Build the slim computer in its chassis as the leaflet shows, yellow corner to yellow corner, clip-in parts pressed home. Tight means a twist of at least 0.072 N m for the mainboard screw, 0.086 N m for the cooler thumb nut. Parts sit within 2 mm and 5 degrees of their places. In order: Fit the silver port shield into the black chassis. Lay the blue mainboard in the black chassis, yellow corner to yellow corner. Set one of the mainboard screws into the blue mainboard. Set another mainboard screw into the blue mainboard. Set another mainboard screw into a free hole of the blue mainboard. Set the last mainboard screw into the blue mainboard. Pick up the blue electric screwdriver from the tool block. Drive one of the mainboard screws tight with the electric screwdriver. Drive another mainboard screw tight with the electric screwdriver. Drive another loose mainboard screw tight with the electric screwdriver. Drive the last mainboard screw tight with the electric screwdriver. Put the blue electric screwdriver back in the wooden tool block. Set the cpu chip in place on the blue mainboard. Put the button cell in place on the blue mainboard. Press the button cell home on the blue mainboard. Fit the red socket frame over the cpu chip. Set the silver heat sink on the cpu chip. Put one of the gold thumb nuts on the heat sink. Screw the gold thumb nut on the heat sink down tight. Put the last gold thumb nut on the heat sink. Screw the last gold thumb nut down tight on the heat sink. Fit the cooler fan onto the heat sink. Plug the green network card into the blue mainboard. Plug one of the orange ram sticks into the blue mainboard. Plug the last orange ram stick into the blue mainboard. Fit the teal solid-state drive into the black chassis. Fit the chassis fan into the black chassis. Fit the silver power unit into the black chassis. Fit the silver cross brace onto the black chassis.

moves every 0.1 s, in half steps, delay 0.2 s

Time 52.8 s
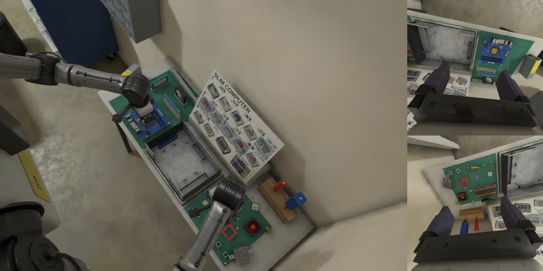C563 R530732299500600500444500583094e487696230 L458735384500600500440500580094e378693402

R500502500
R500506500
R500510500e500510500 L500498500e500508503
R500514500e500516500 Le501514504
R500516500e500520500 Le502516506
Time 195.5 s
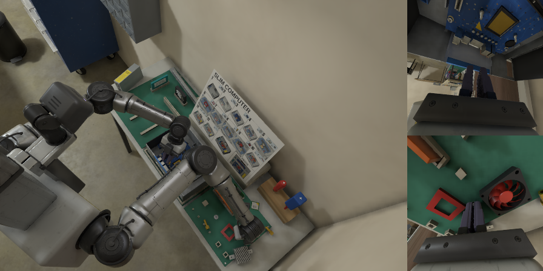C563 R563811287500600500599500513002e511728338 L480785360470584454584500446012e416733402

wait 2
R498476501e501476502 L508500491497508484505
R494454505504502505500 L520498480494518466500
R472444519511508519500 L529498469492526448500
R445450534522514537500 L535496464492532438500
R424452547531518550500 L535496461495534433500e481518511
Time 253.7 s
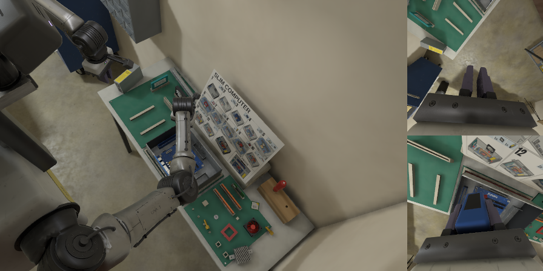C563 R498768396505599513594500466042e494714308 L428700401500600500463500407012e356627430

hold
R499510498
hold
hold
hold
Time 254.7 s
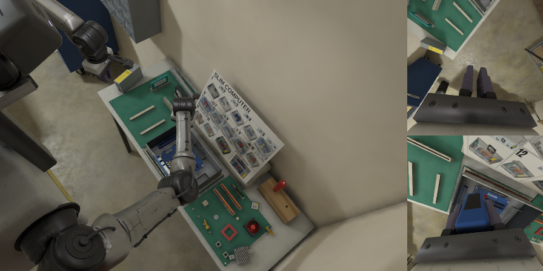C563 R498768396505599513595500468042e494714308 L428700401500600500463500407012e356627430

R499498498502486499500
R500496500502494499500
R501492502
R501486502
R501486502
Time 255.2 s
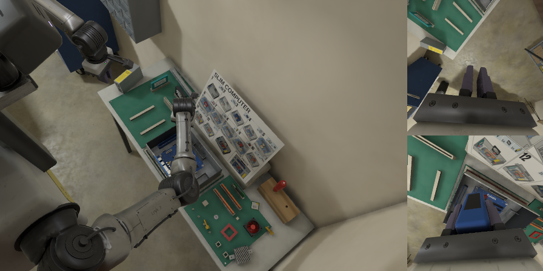C563 R497768396504599514597499476042e495714308 L428700400500600500463500407012e356627430

R501490502
R500494500
hold
hold
hold
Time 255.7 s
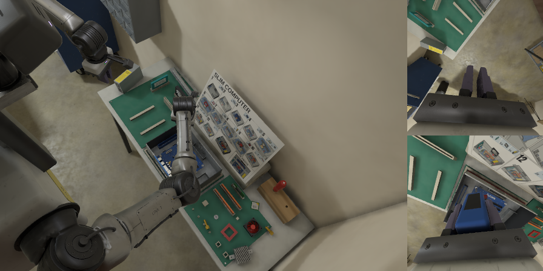C563 R497766396504599515597499476042e496713308 L428700400500600500463500407012e356627430

R493482495
R483468486500502500500
R457472466500506500500
R431488448500508500500
R416498437498508501500
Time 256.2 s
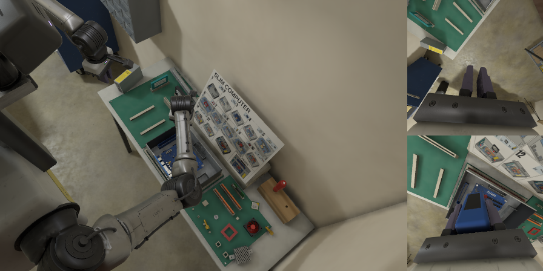C563 R496763394505599515597499475042e497713306 L428700400500600500463500407012e356627430

R416498437498510501500
R423498442500510500500e480538459
R433504447500508500500e477536464
R458518467
R485528489
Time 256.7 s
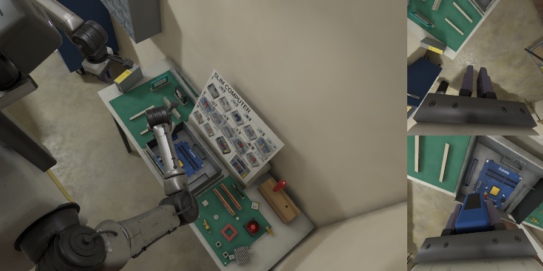C563 R475761378506599515594499467042e495723294 L428700400500600500463500407012e356627430

R498524501
R500516503
R500508500
R500506500
R500504500
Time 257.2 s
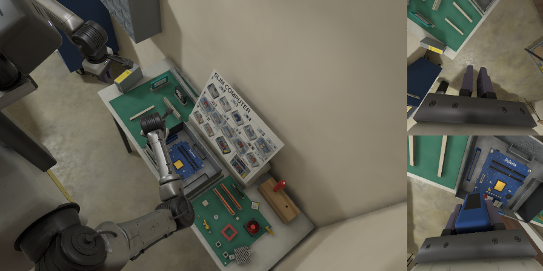C563 R471766376506599514594499466042e493726291 L428700400500600500463500407012e356627430

R500504500
hold
hold
R500506500
R501510502
hold
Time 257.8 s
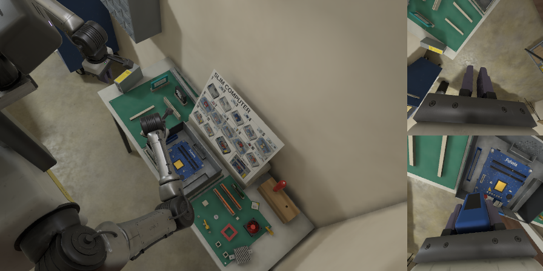C563 R471767376505599514594500466042e492726291 L428700401500600500463500407012e356627430

hold
hold
hold
hold
hold
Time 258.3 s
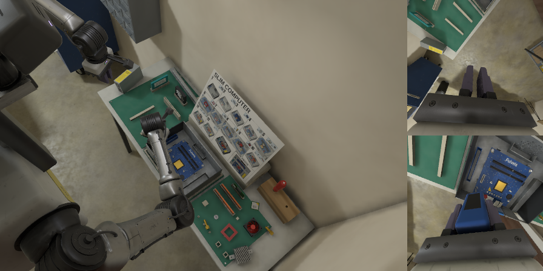C563 R471767376505599513594500466042e492726292 L428700401500600500463500407012e356627430

hold
R500510500
hold
hold
hold
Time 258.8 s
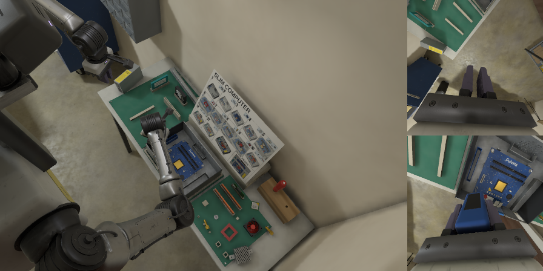C563 R471767376505599513594500466042e492726292 L428700401500600500463500407012e356627430

hold
hold
hold
R502510499
hold
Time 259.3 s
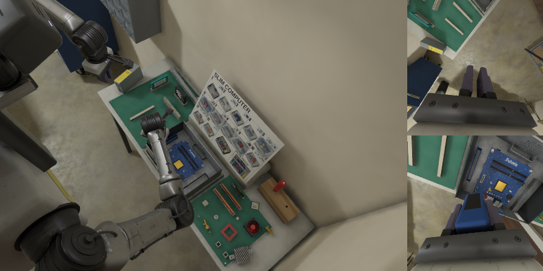C563 R471767376505599513594500466042e492726292 L428700401500600500463500407012e356627430

hold
hold
hold
hold
hold
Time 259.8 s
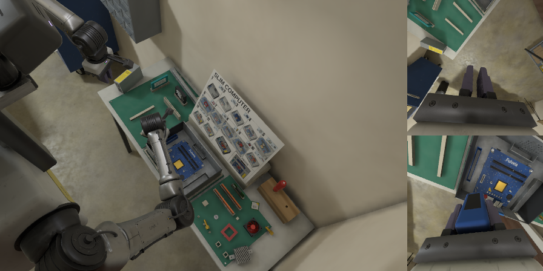C563 R471767376505599513594500466042e492726291 L428700401500600500463500407012e356627430

R500510500
hold
hold
hold
hold
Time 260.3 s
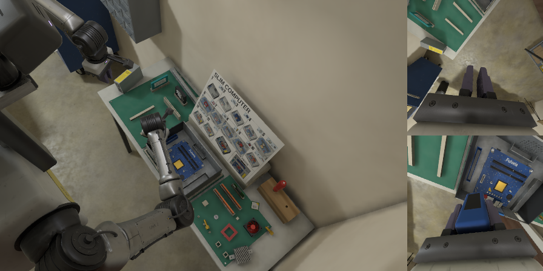C563 R471768376505599513594500466042e492726292 L428700401500600500463500407012e356627430

hold
hold
hold
hold
hold
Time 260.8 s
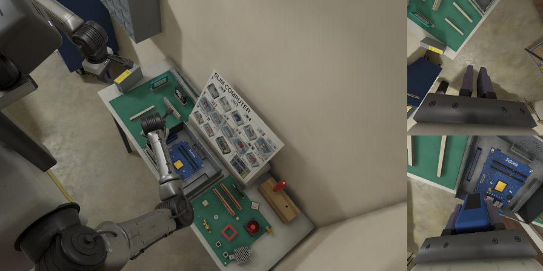C563 R471768376505599513594500466042e492726292 L428700401500600500463500407012e356627430

hold
R500508500
hold
hold
hold
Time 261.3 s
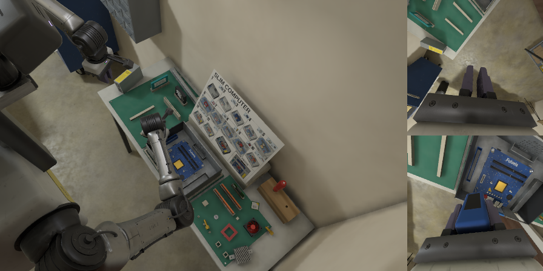C563 R471768376505599513594500466042e492726292 L428700400500600500463500407012e356627430

hold
R500510500
hold
R500512500
hold
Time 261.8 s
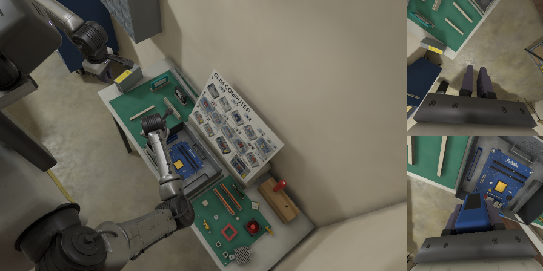C563 R471768376505599513595500468042e492726291 L428700400500600500463500407012e356627430

hold
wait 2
R500506500502494499500
R500502500502484499500
R500498500502484499500
R500496500
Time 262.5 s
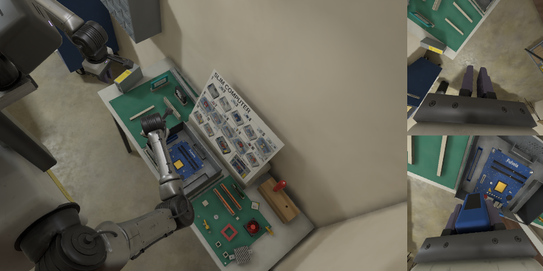C563 R471768376505599513595500469042e492726292 L428700401500600500463500407012e356627430

R500492500
R501486502
R501486502
R500490500
hold
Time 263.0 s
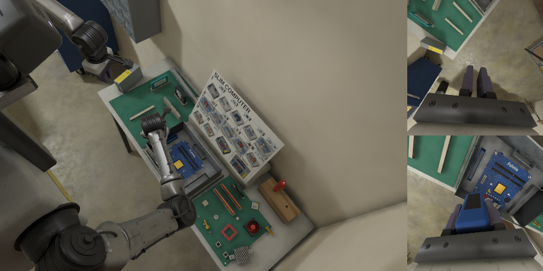C563 R471767376504599514597499476042e494725292 L428700400500600500463500407012e356627430

hold
hold
R501482502
R501470502
R503474503
hold
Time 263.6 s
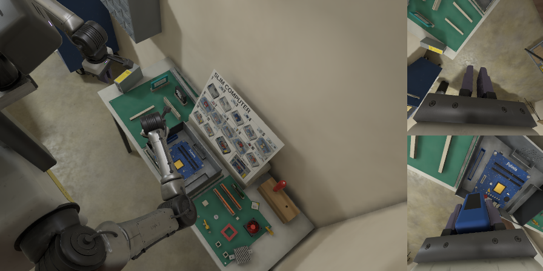C563 R471765376504599514597499476042e494725292 L428700400500600500463500407012e356627430

hold
hold
R500498500
R503498497500502500500 B500500503
R509498492500504500500 B500500507
R515498487500504500500 B500500512
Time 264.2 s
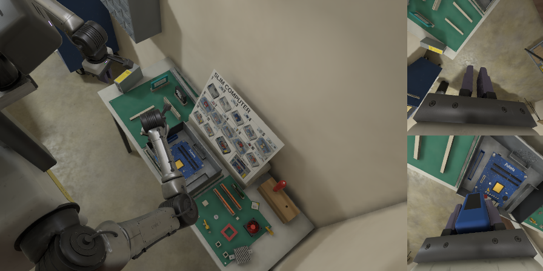C563 R471762376504599514597499476042e495724292 L428700400500600500463500407012e356627430

R520498483500506500500 B500500516
R521498482500508500500 B500500519
R523498480500508500500 B500500520
R523498480500508500500 B500500519
R520498483500506500500 B500500517
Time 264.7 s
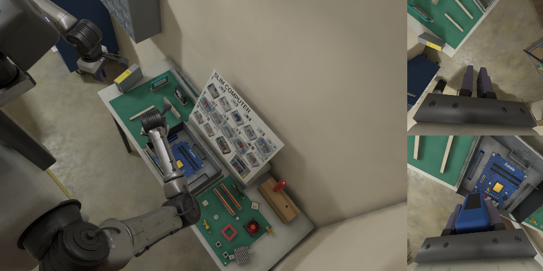C563 R471762376504599514597499476042e497724293 L423700402500600500467500406012e350627428

R517500486500506500500e503506482 B500500514
R511498491 B500500510
R503498495
R502498499
hold
